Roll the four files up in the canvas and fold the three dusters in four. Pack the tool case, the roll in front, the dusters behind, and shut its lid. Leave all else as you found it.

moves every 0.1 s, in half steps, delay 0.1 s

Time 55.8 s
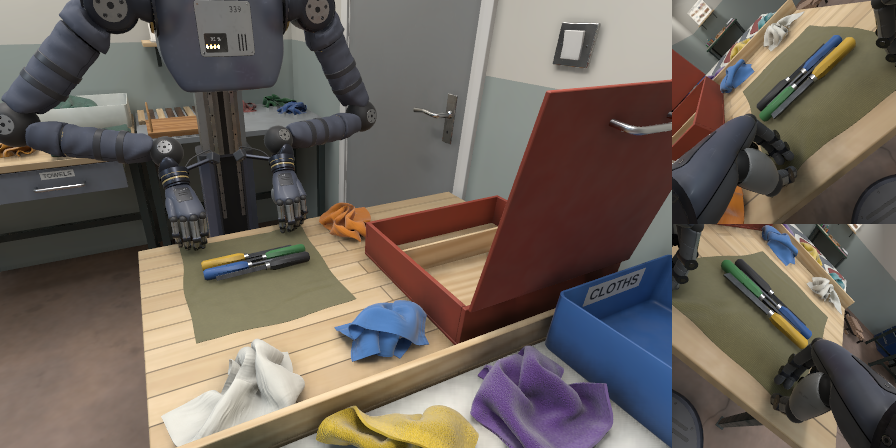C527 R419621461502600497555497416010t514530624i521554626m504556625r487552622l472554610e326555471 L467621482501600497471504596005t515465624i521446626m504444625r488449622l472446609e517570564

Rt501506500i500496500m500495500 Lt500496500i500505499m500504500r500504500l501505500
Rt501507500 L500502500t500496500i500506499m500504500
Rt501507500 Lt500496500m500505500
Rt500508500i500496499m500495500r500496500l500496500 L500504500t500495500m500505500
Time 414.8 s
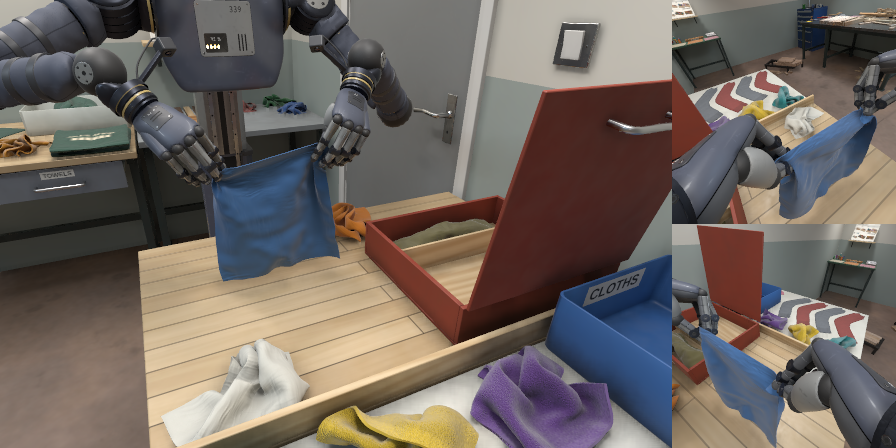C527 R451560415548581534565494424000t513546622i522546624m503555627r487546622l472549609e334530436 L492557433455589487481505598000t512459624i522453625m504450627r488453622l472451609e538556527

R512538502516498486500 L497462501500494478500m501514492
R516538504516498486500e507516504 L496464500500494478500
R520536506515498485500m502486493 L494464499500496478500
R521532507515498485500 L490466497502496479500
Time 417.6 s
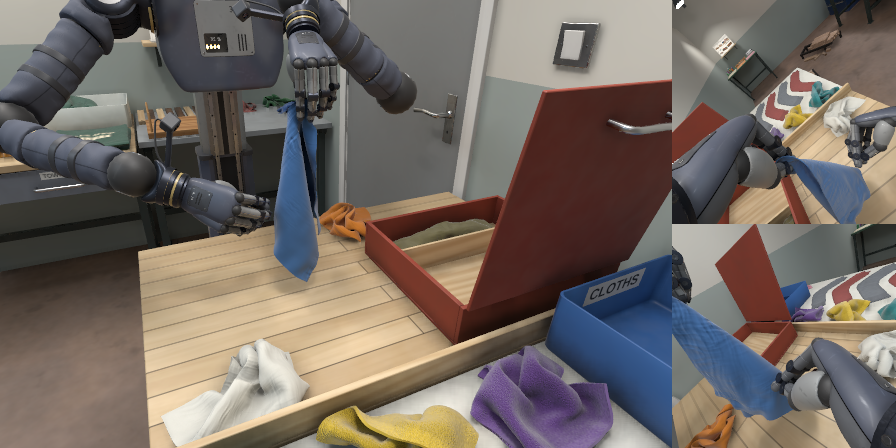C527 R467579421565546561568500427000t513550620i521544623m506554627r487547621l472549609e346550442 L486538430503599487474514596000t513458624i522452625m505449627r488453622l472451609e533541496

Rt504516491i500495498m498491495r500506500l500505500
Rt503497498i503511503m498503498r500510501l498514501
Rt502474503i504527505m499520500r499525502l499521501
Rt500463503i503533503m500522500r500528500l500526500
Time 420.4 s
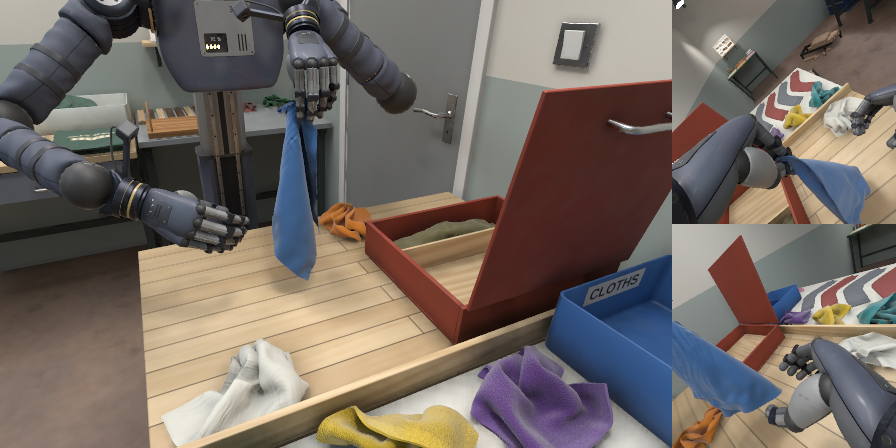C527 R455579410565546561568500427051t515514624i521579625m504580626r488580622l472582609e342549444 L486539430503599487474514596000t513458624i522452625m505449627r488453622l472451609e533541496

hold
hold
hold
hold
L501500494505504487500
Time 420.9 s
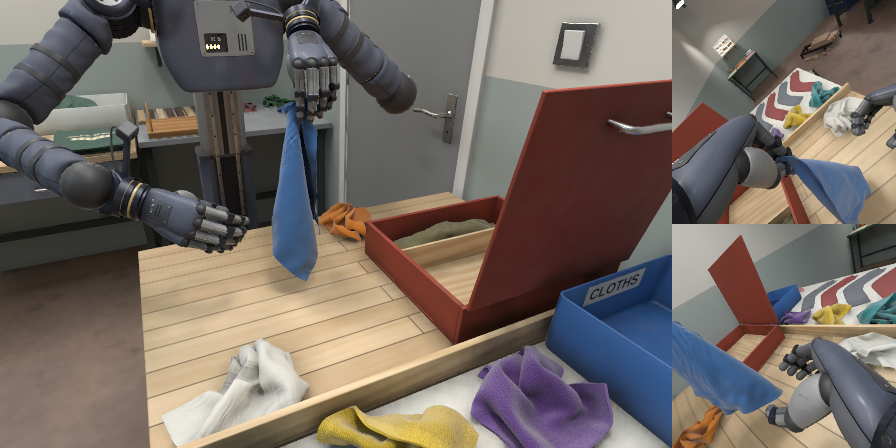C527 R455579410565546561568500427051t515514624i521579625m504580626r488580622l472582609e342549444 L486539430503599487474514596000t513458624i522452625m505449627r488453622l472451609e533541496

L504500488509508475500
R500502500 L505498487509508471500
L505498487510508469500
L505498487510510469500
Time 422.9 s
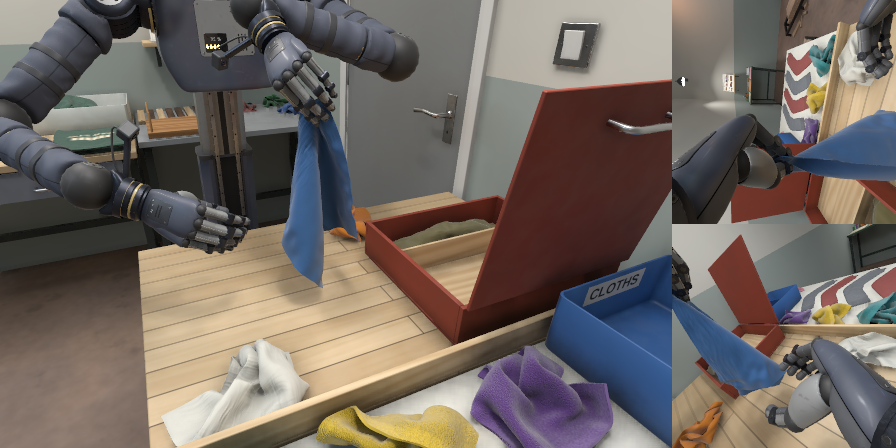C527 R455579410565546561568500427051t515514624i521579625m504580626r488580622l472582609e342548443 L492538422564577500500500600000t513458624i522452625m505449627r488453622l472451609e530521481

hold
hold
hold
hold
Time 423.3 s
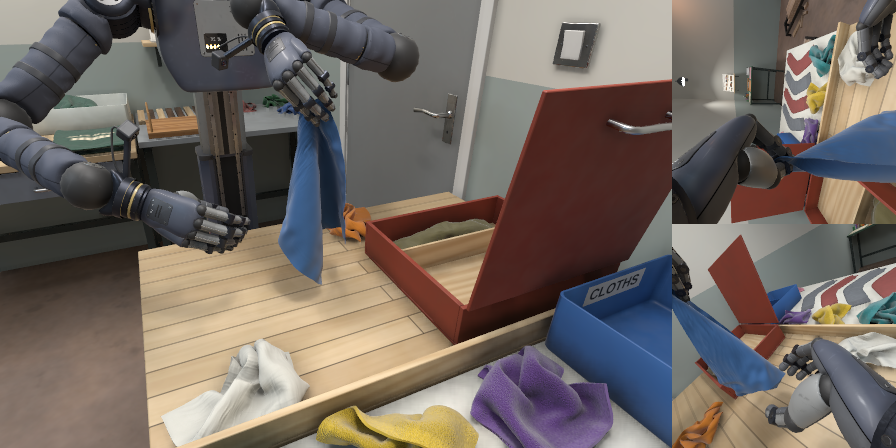C527 R455579410565546561568500427051t515514624i521579625m504580626r488580622l472582609e342548443 L492538422564577500500500600000t513458624i522452625m505449627r488453622l472451609e530521481

hold
hold
hold
hold
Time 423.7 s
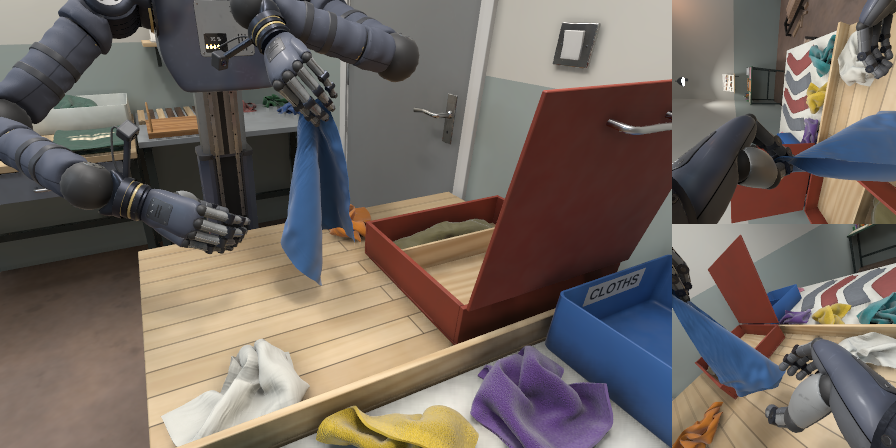C527 R455579410565546561568500427051t515514624i521579625m504580626r488580622l472582609e342548443 L492538422564577501500500600000t513458624i522452625m505449627r488453622l472451609e530521481

hold
hold
hold
hold
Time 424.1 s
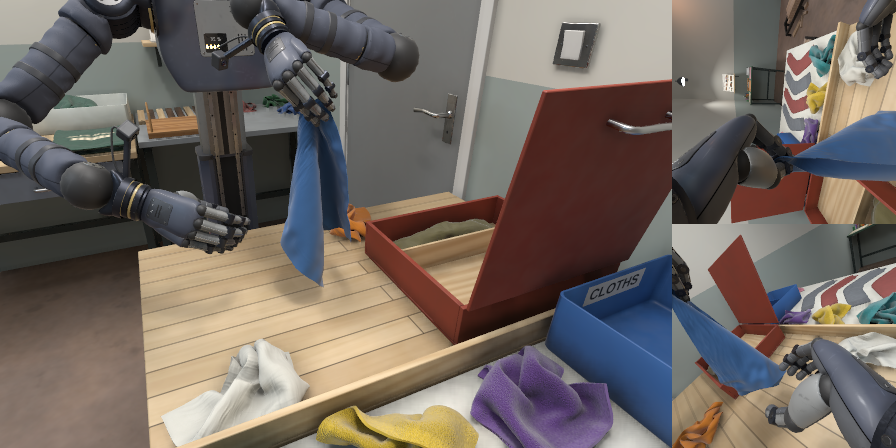C527 R455579410565546561568500427051t515514624i521579625m504580626r488580622l472582609e342548443 L492538422564577501500500600000t513458624i522452625m505449627r488453622l472451609e530521481

hold
hold
hold
hold
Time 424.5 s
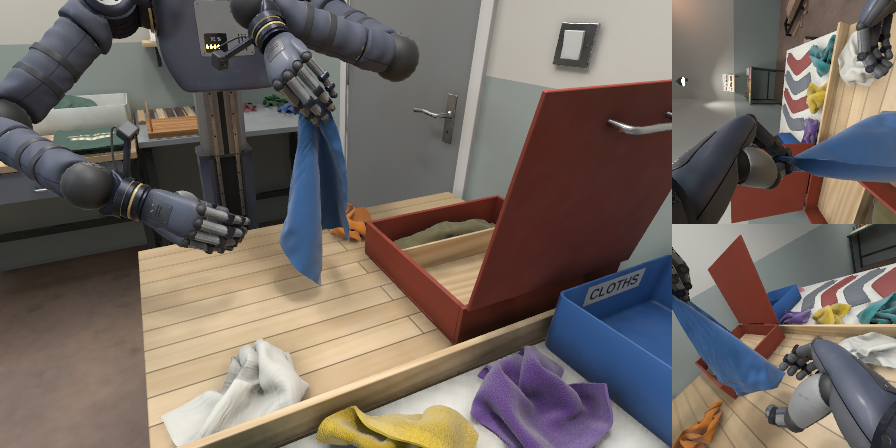C527 R455579410565546561568500427051t515514624i521579625m504580626r488580622l472582609e342548443 L492538422564577501500500600000t513458624i522452625m505449627r488453622l472451609e530521481

hold
hold
hold
hold
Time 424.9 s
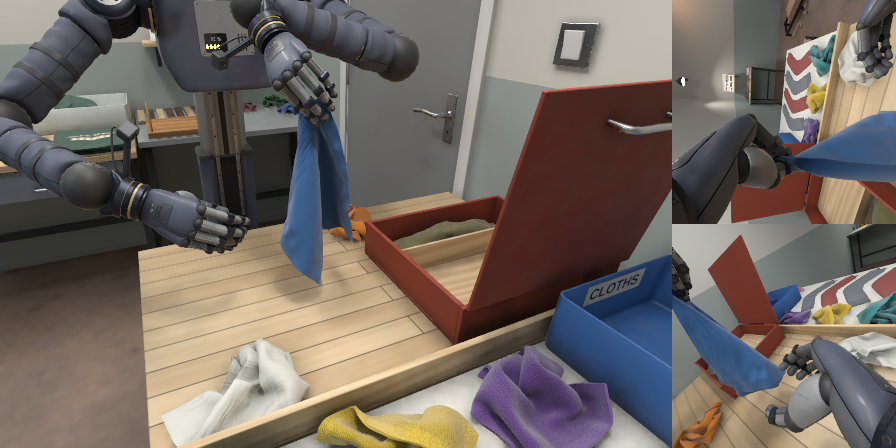C527 R455579410565546561568500427051t515514624i521579625m504580626r488580622l472582609e342548443 L492538422564577501500500600000t513458624i522452625m505449627r488453622l472451609e530521481

hold
hold
hold
hold
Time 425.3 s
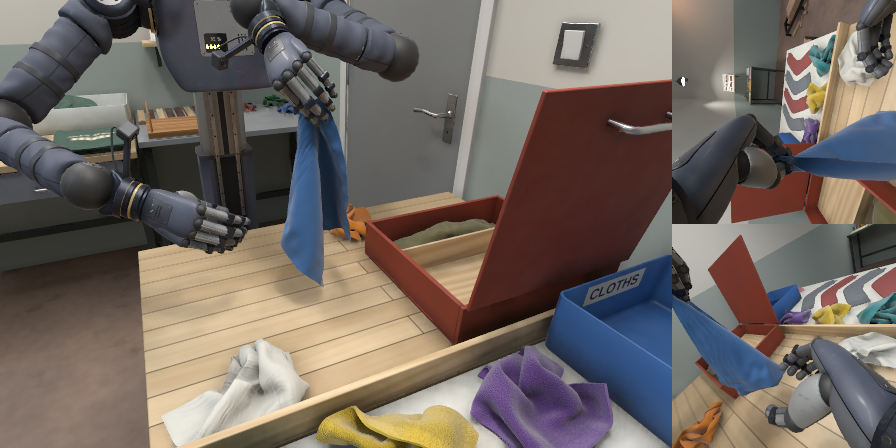C527 R455579410565546561568500427051t515514624i521579625m504580626r488580622l472582609e342548443 L492538422564577501500500600000t513458624i522452625m505449627r488453622l472451609e530521481

hold
hold
hold
hold
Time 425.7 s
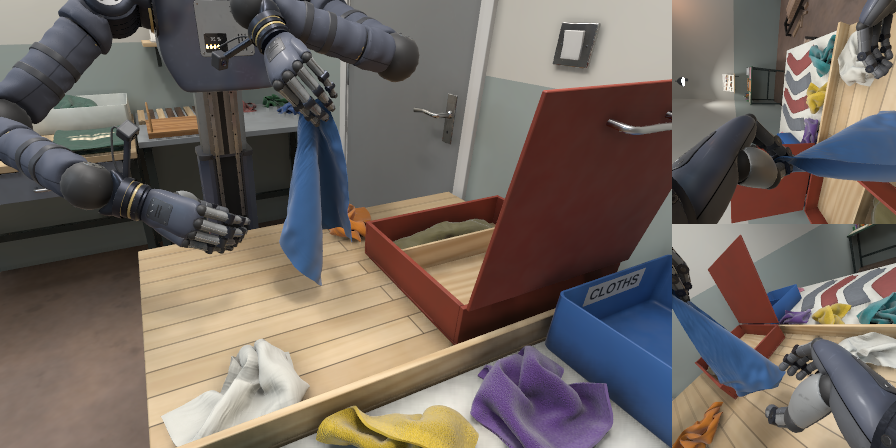C527 R455579410565546561568500427051t515514624i521579625m504580626r488580622l472582609e342548443 L492538422564577501500500600000t513458624i522452625m505449627r488453622l472451609e530521481

hold
hold
hold
hold
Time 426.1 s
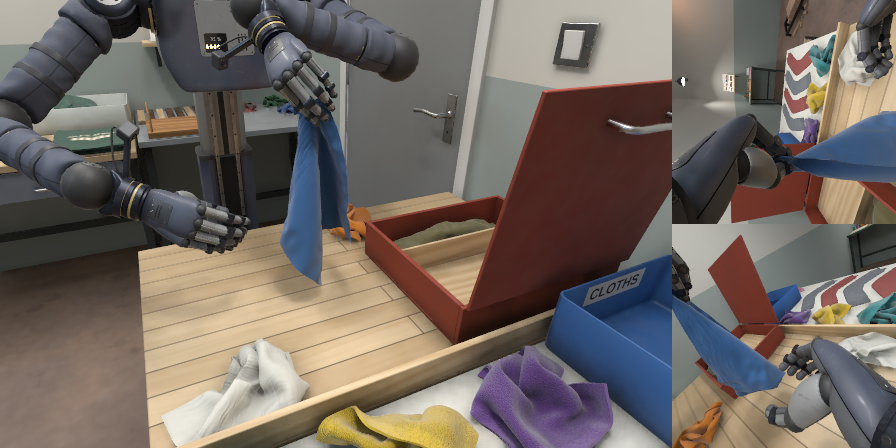C527 R455579410565546561568500427051t515514624i521579625m504580626r488580622l472582609e342548443 L492538422564577501500500600000t513458624i522452625m505449627r488453622l472451609e530521481

hold
hold
hold
hold
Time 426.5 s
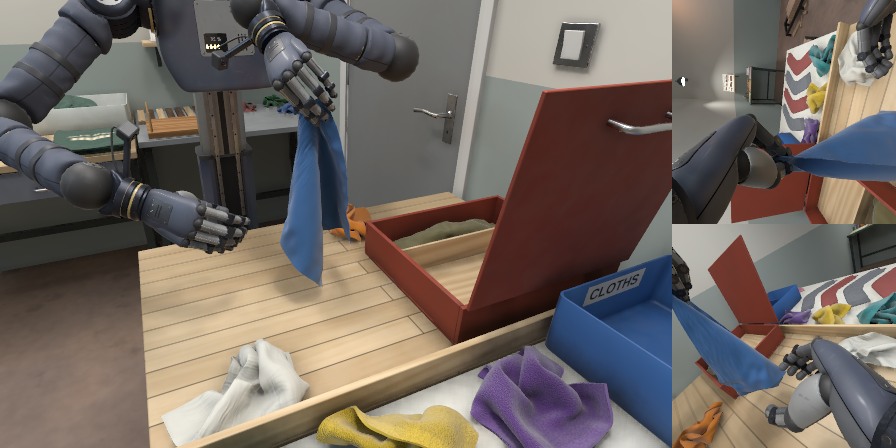C527 R455579410565546561568500427051t515514624i521579625m504580626r488580622l472582609e342548443 L492538422564577501500500600000t513458624i522452625m505449627r488453622l472451609e530521481

hold
hold
hold
hold
L498500504500506500500
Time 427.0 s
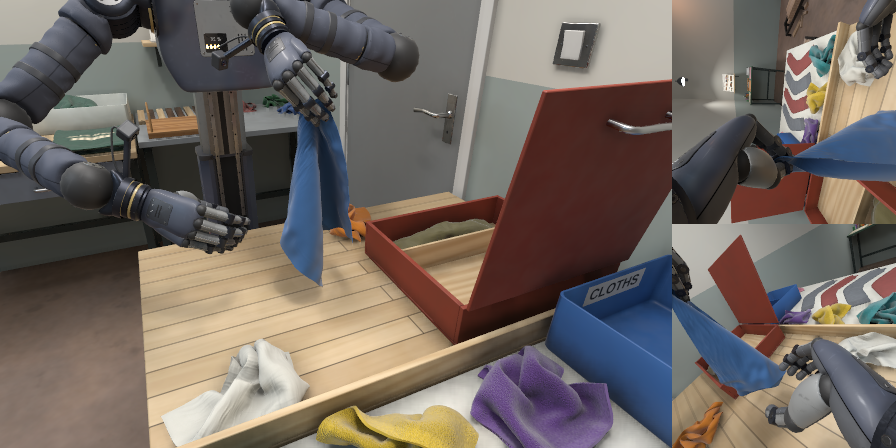C527 R455579410565546561568500427051t515514624i521579625m504580626r488580622l472582609e342548443 L492538422564577501500500600000t513458624i522452625m505449627r488453622l472451609e530521481

L497500505500514500500
L497500510502520501500
L498500512502526501500
L497500514502528501500
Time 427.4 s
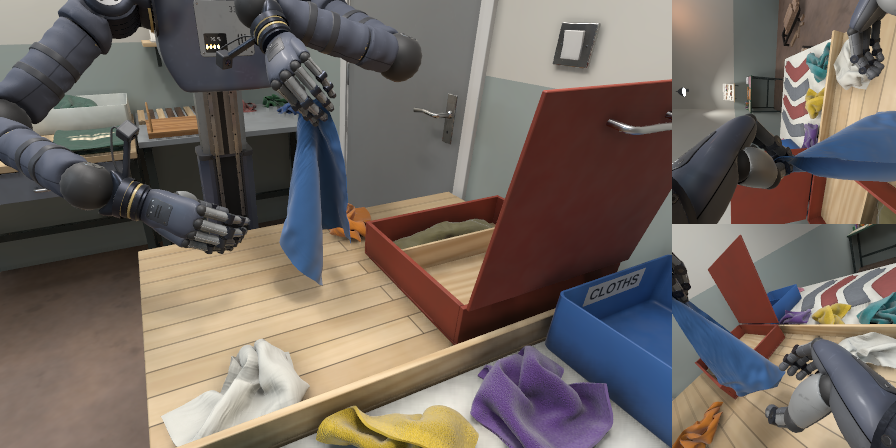C527 R455579410565546561568500427051t515514624i521579625m504580626r488580622l472582609e342548443 L491538423563577494511499599000t513458624i522452625m505449627r488453622l472451609e534521484

L497498514501528503500
L496498512501528503500
L496500512501528503500
L498500512502528501500
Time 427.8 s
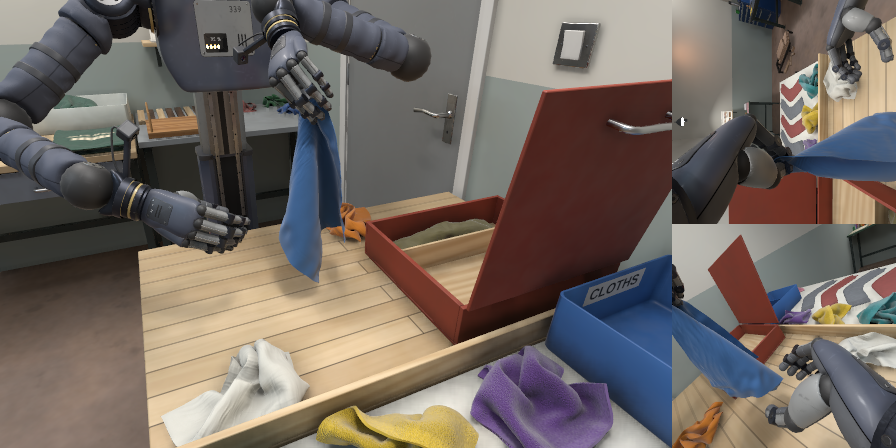C527 R455579410565546561568500427051t515514624i521579625m504580626r488580622l472582609e342548443 L490538425560578481532499595000t513458624i522452625m505449627r488453622l472451609e540522490

L498500512502528501500
L498500512501528503500
L498500512501528503500
L498498512501530503500
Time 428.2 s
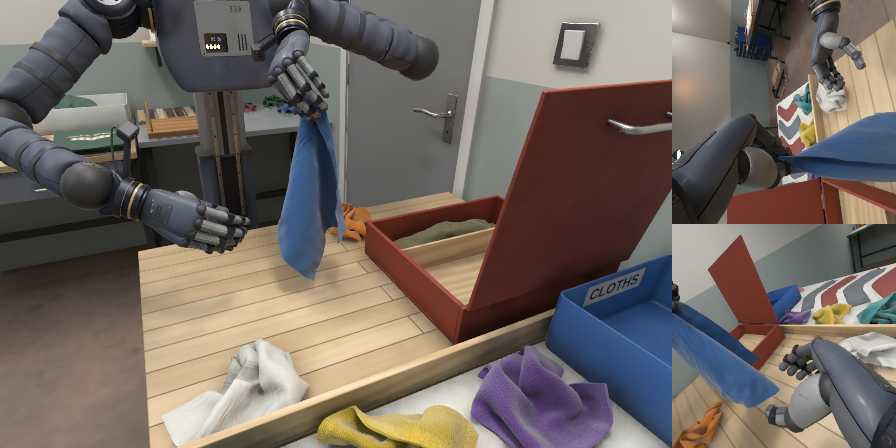C527 R455579410565546561568500427051t515514624i521579625m504580626r488580622l472582609e342548443 L489538428554579470551498586000t513457623i522452625m505449627r488453622l472451609e546522497

L498498512501530503500
L498500512502528501500
L498500512502528501500
L497500510503528504500
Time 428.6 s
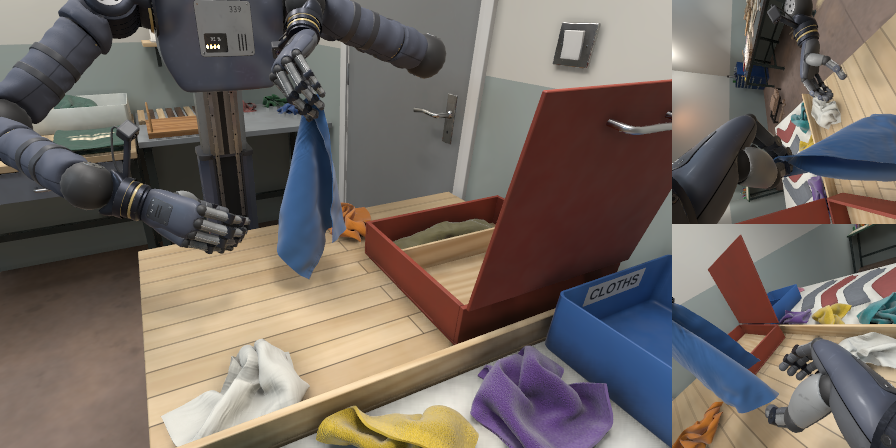C527 R455579410565546561568500427051t515514624i521579625m504580626r488580622l472582609e342548443 L488538430544580459570498571000t513457623i522452625m505449627r488453622l472451609e550522504

L497500510503528504500
L498500512502528501500
L498500512502528501500
L499500511501528503500e518486530
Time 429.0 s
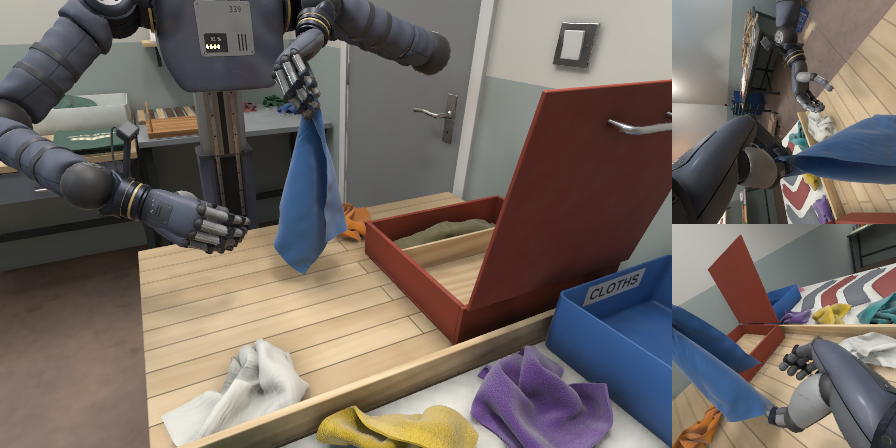C527 R455579410565546561568500427051t515514624i521579625m504580626r488580622l472582609e342548443 L487538432534581452583498555000t513457623i522452625m505449627r488453622l472451609e554521511

L499500511501528503500
L499498511501528503500
L499498511501528503500
L498500508502522501500
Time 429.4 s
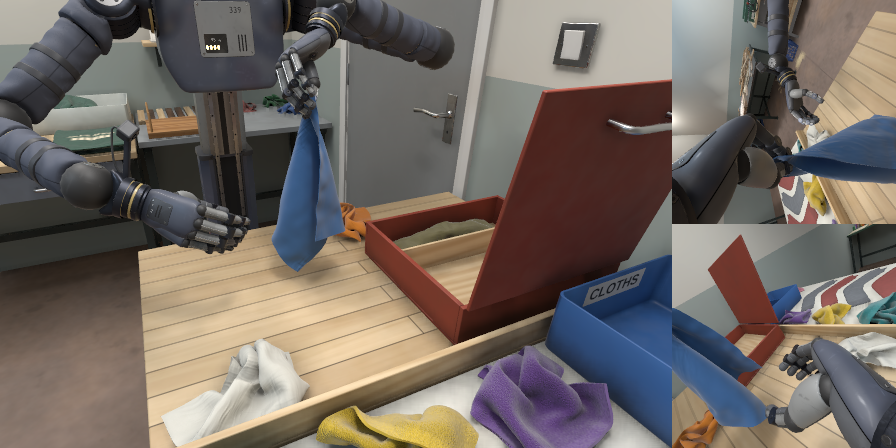C527 R455579410565546561568500427051t515514624i521579625m504580626r488580622l472582609e342549443 L487538434523581447592500539000t513457623i522452625m505449627r488453622l472451609e557518517

L499500506502516501500
hold
L500500500500504500500
hold
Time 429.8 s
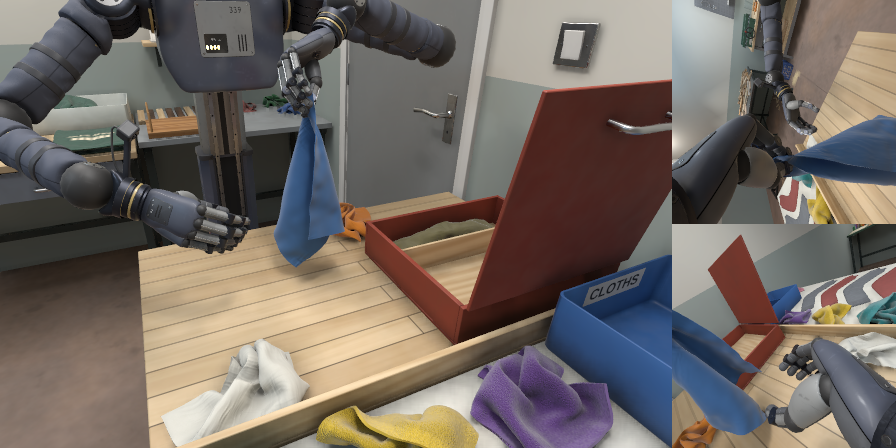C527 R455579410565546561568500427051t515514624i521579625m504580626r488580622l472582609e342549443 L486538435517582445595500530000t513457623i522452625m505449627r488453622l472451609e558518518

hold
hold
hold
hold
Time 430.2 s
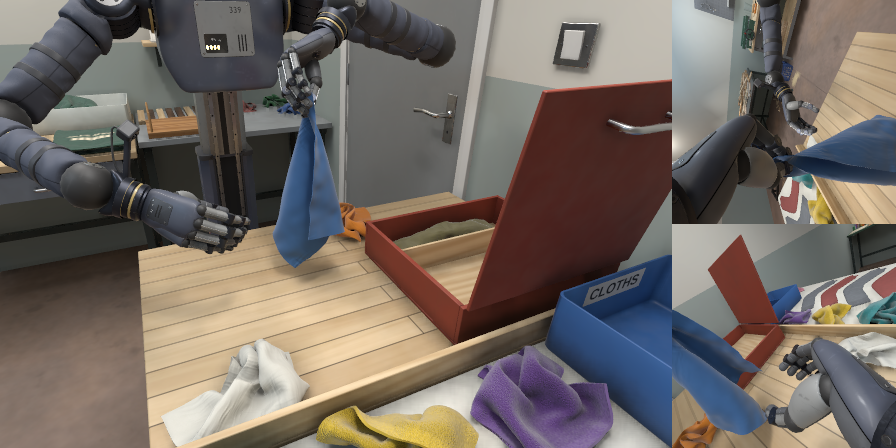C527 R455579410565546561568500427051t515514624i521579625m504580626r488580622l472582609e342549443 L486538435517582445596500529000t513457623i522452625m505449627r488453622l472451609e558518518

hold
hold
hold
hold
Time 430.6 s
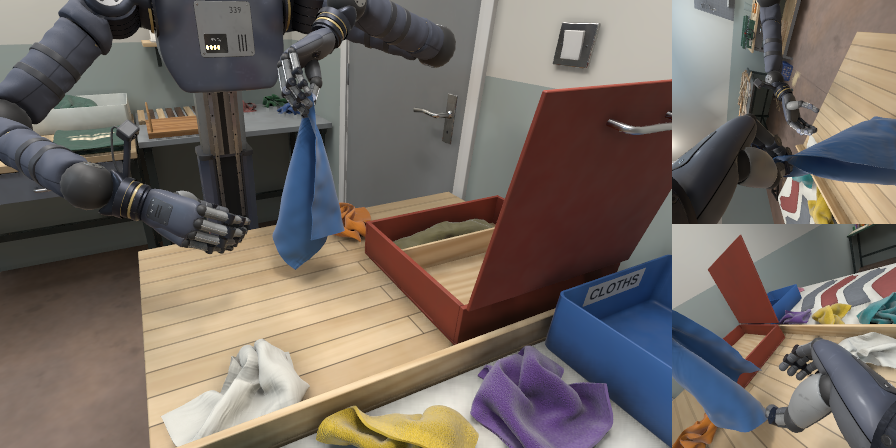C527 R455579410565546561568500427051t515514624i521579625m504580626r488580622l472582609e342549443 L486538435517582445596500529000t513457623i522452625m505449627r488453622l472451609e558518518

hold
hold
hold
hold
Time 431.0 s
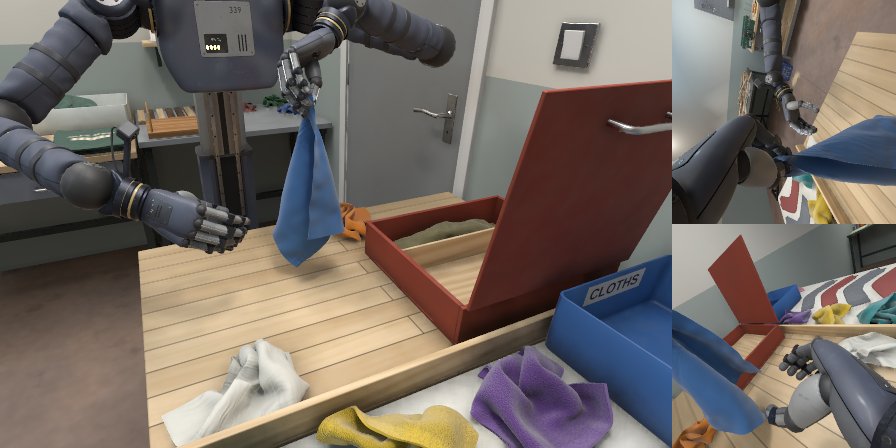C527 R455579410565546561568500427051t515514624i521579625m504580626r488580622l472582609e342549443 L486538435517582445596500529000t513457623i522452625m505449627r488453622l472451609e558518518

hold
hold
hold
hold
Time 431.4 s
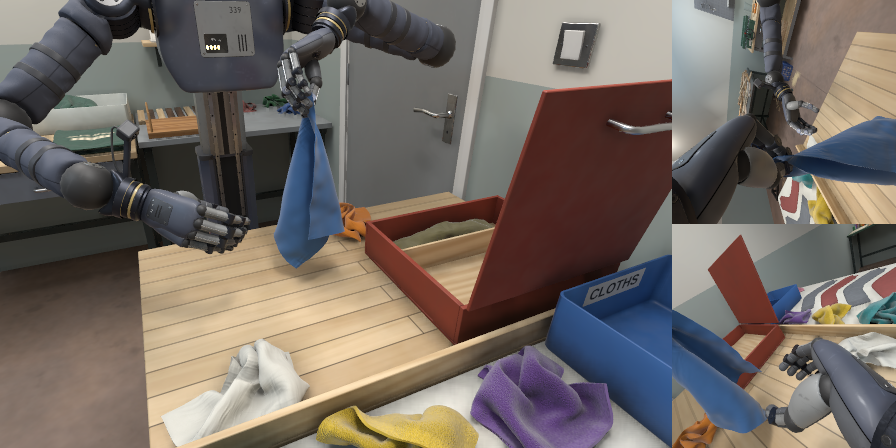C527 R455579410565546561568500427051t515514624i521579625m504580626r488580622l472582609e342549443 L486538435517582445596500529000t513457623i522452625m505449627r488453622l472451609e558518518

hold
hold
hold
hold
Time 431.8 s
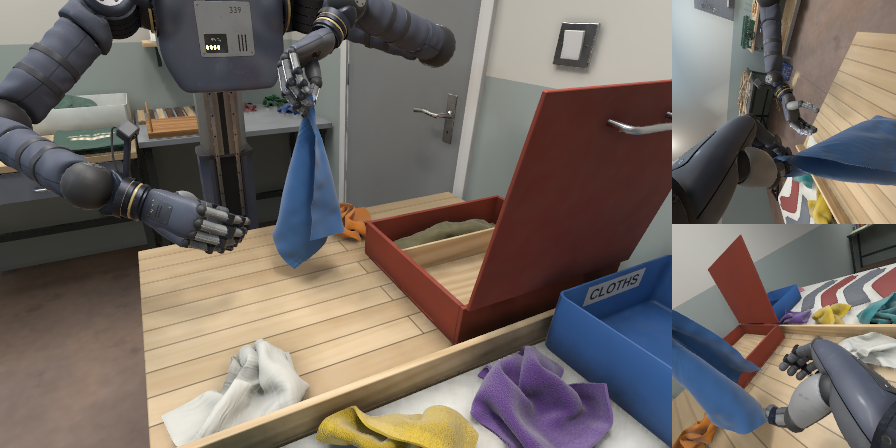C527 R455579410565546561568500427051t515514624i521579625m504580626r488580622l472582609e342549443 L486538435517582445596500529000t513457623i522452625m505449627r488453622l472451609e558518518

hold
hold
hold
hold
hold
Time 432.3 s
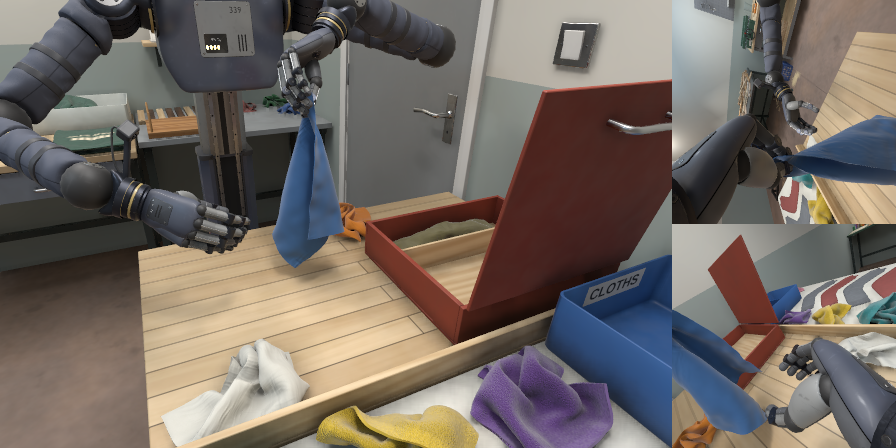C527 R455579410565546561568500427051t515514624i521579625m504580626r488580622l472582609e342549443 L486538435517582445596500529000t513457623i522452625m505449627r488453622l472451609e558518518

hold
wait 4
R511504501504500497500
R526510502506502492500
R542516502511502488500
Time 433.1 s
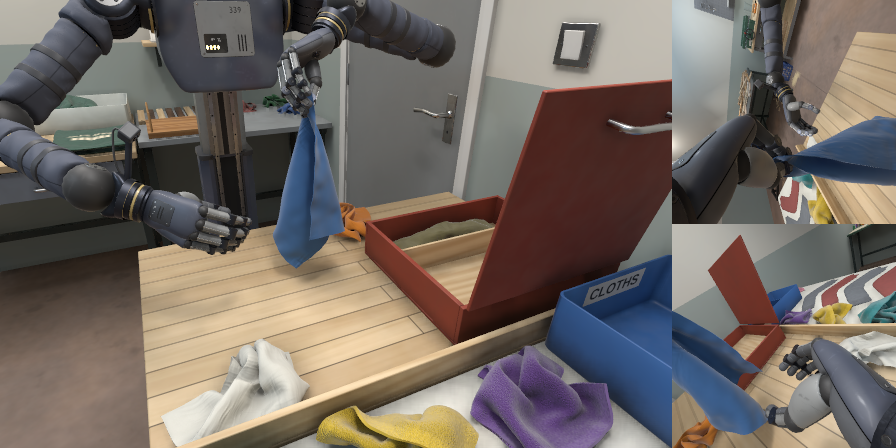C527 R458580410567541562568500427051t515514624i521579625m504580626r488580622l472582609e344551444 L486538435517582445596500529000t513457623i522452625m505449627r488453622l472451609e558518518

R554520501513504484500
R558522501516504483500
R557524503516504483500
R556524505514504482500
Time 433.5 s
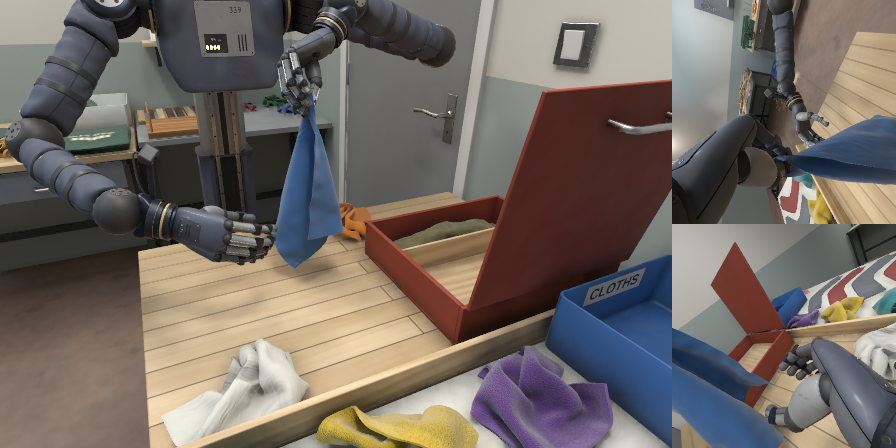C527 R471585411573525564566500425051t515514624i521579625m504580626r488580622l472582609e357560447 L486538435517582445596500529000t513457623i522452625m505449627r488453622l472451609e558518518

R557522507514504482500
R558518515511504488500
R556516523506502492500
R550512529e536510510
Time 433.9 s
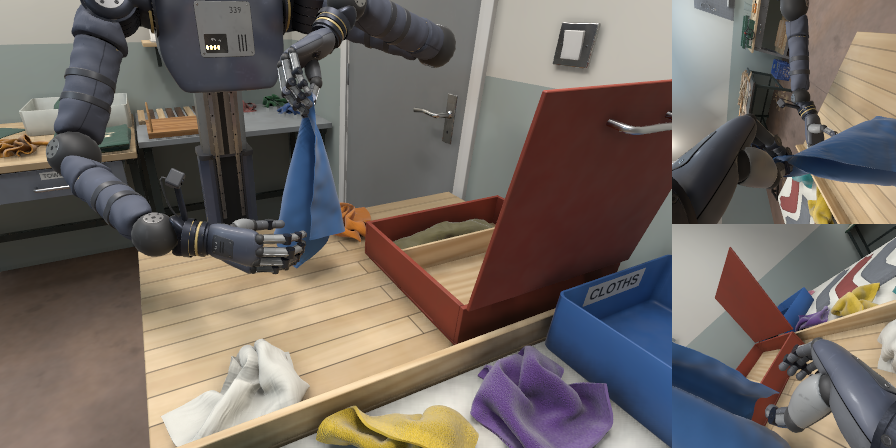C527 R482588414575515564565500424051t515514624i521579625m504580626r488580622l472582609e370566451 L486538435517582445596500529000t513457623i522452625m505449627r488453622l472451609e558518518

R546510533e526506507
R536506530
R526504523
R514502512
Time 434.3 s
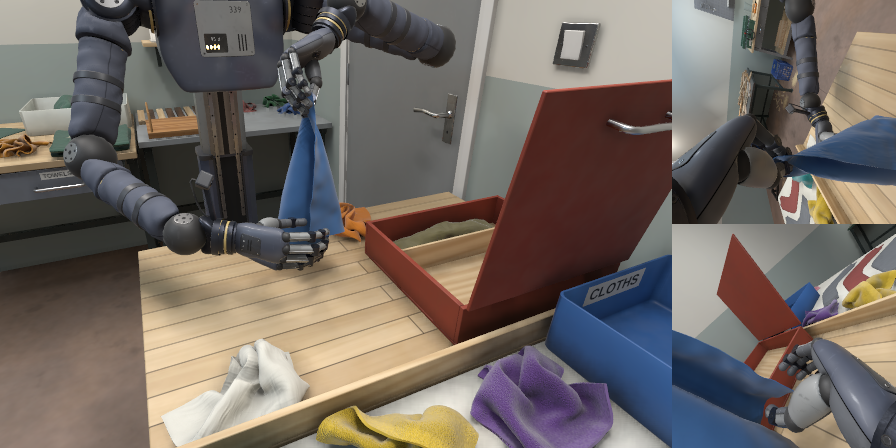C527 R490589420575514564565500424051t515514624i521579625m504580626r488580622l472582609e375568453 L486538435517582445596500529000t513457623i522452625m505449627r488453622l472451609e558518518

hold
L500500500
hold
Rt500504500i500496500m500495499r500496500l500495500
R501500503t500505500i500495500m500494499r500495500
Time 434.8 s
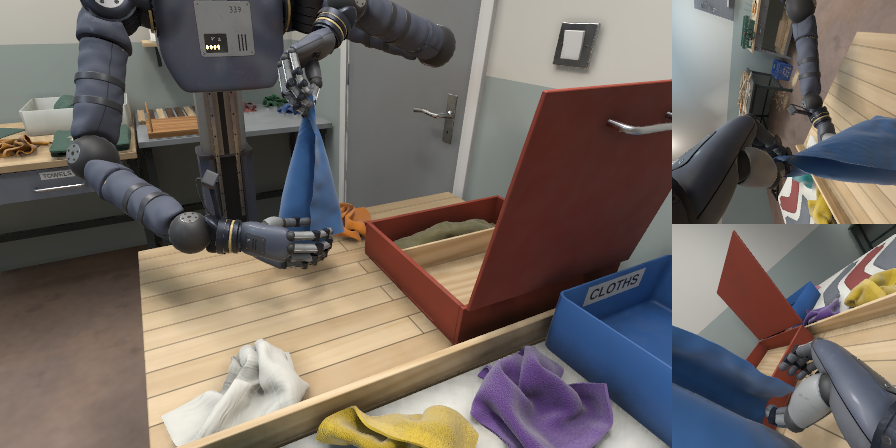C527 R491590420575514564565500424049t515514624i521578625m504579626r488579622l472581609e375568453 L486538435517582445596500529000t513457623i522452625m505449627r488453622l472451609e558518518

R503500504i500495500r500495500l500495500
Rt500504500i500495500m500495500r500495500l500495500
Rt500504500i500495500m500496500r500495500l500495500
Ri500495500m500496500r500495500l500495500
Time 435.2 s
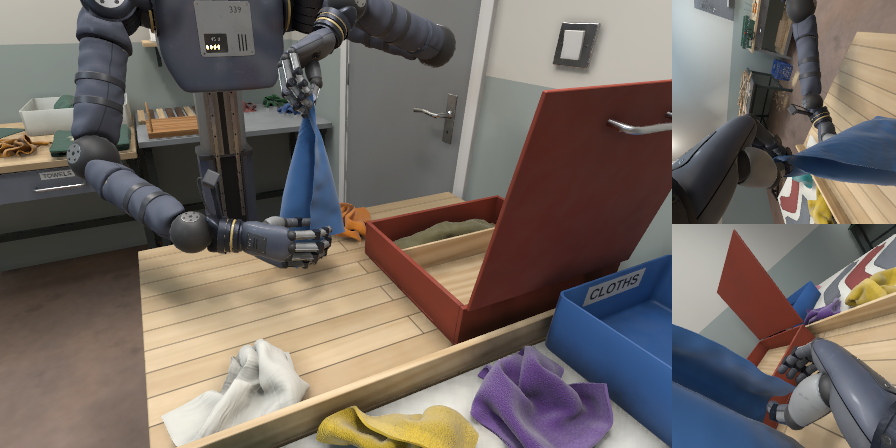C527 R491590421575514564565500424037t515520624i521572625m504572625r488573622l472574609e375568453 L486538435517582445596500529000t513457623i522452625m505449627r488453622l472451609e558518518

Rt500504500i500495500m500495500r500495500l500495500
Rt500504500i500495500r500495500l500495500
Ri500495500m500496500r500495500l500495500
R500500500t500504500i500495500m500496500r500495500l500495500
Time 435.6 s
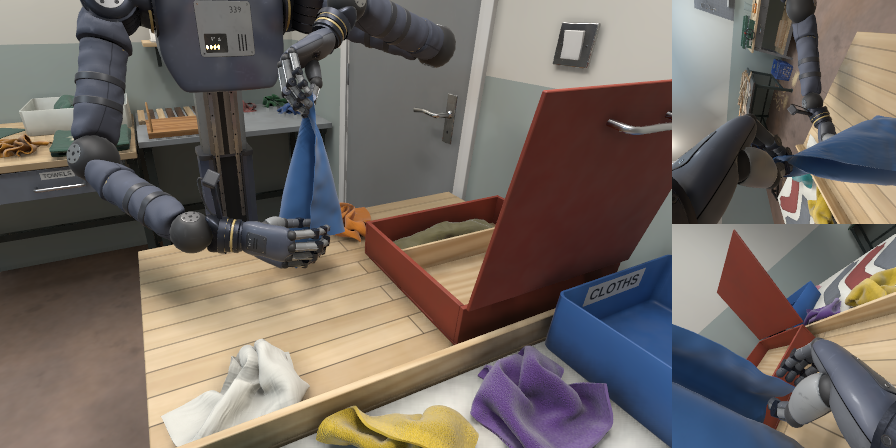C527 R491590421575514564565500424026t516524624i521565625m504567625r488566622l472567609e375568453 L486538435517582445596500529000t513457623i522452625m505449627r488453622l472451609e558518518

Rt499504500i500495500m500496500r500495500l500495500
Rt499504500i500495500m500496500r500495500l500495500
Rt500504500i500495500m500495500r500495500l500495500
Rt500504500i500494500r500495500l500495500
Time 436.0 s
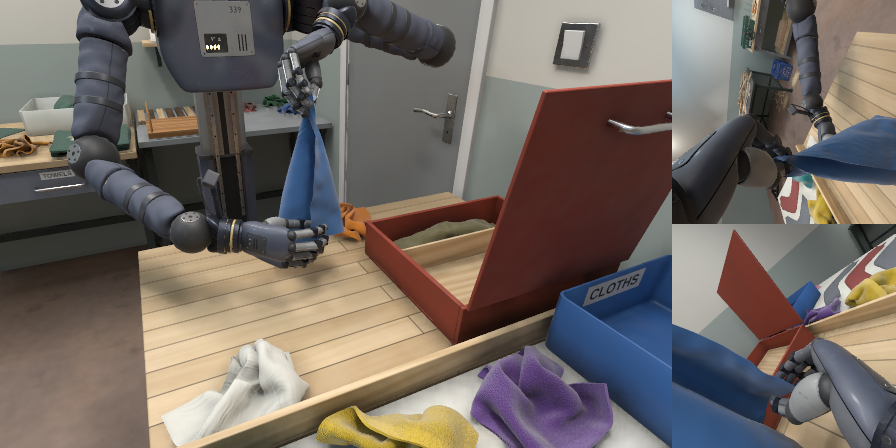C527 R491590421575514564565500424018t515528624i521560626m504562625r488560622l472562609e375568453 L486538435517582445596500529000t513457623i522452625m505449627r488453622l472451609e558518518

Rt500504500i500494500m500495500r500495500l500495500
Rt500504500i500494500m500495500r500495500l500495500
Rt500505500i500494500m500495500r500495500l500495500
Rt500505500m500495500r500495500
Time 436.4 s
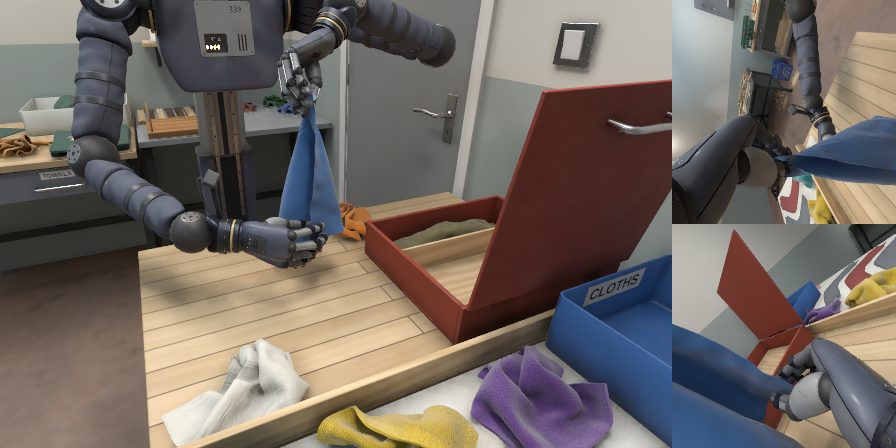C527 R491590421575514564565500424006t515533624i521553626m504556625r488554622l472555609e375568453 L486538435517582445596500529000t513457623i522452625m505449627r488453622l472451609e558518518

Rt500505500m500495500
Rt500505500i500497499m500495500r500496500l501497500
Rt500505500i500496499m500495500r500495500l500495500
Rt500506500m500495500
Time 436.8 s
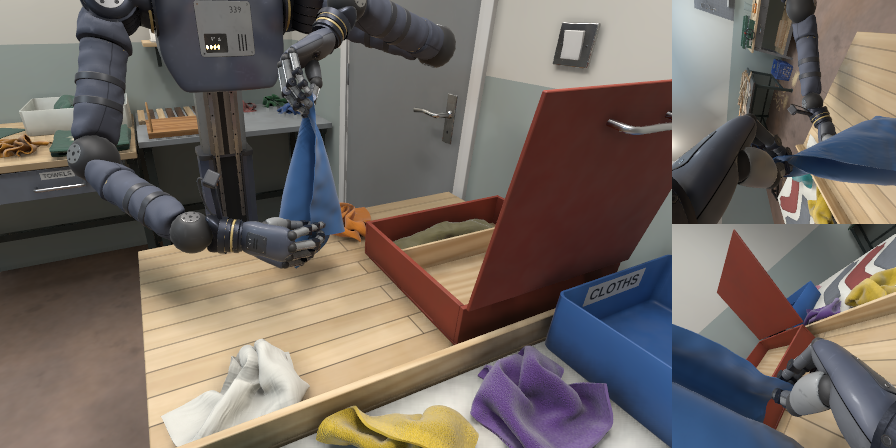C527 R491590421575514564565500424000t515537625i522551626m504551626r488549622l472552609e375568453 L486538435517582445596500529000t513457623i522452625m505449627r488453622l472451609e558518518

Rt500507500m500495500
Rt501511496i499493497m500497498
Rt503526490i498486494m501492496
Rt505539480i497479490m502489493
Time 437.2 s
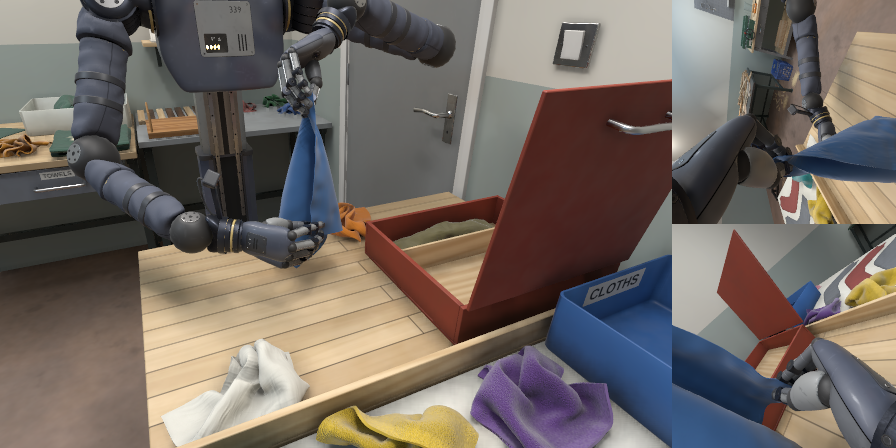C527 R491590421575514564565500424000t515537626i523548625m504549626r488547622l472549609e375568453 L486538435517582445596500529000t513457623i522452625m505449627r488453622l472451609e558518518

Rt505541479i496479490m502488494
hold
hold
hold
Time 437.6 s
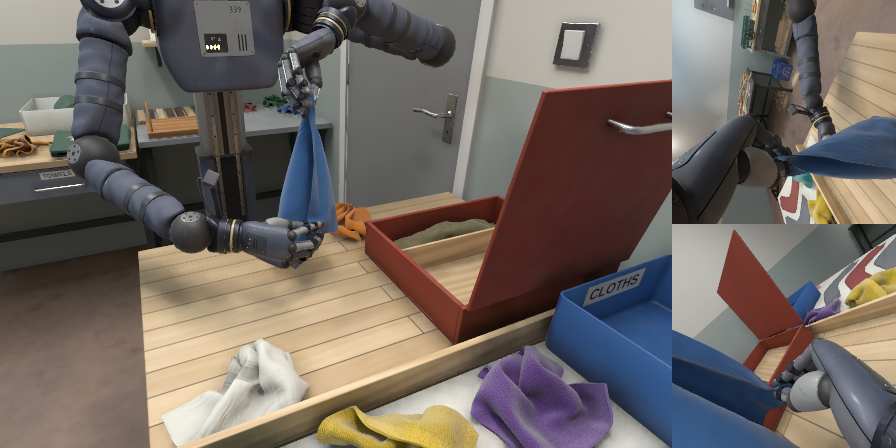C527 R491590421575514564565500424000t514539625i522548625m502547625r488547622l472549609e375568453 L486538435517582445596500529000t513457623i522452625m505449627r488453622l472451609e558518518

hold
hold
hold
hold
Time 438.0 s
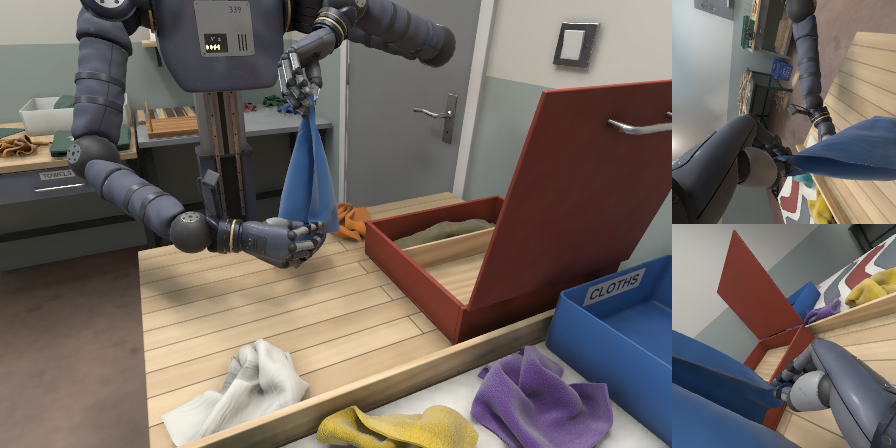C527 R491590421575514564565500424000t514540625i522549625m502547625r488547622l472549609e375568453 L486538435517582445596500529000t513457623i522452625m505449627r488453622l472451609e558518518

hold
hold
R490496497497502505500 L504500502501502503500
R480492494494502511500 L508498502503506506500
R474490493491502513500 L510498503503508508500
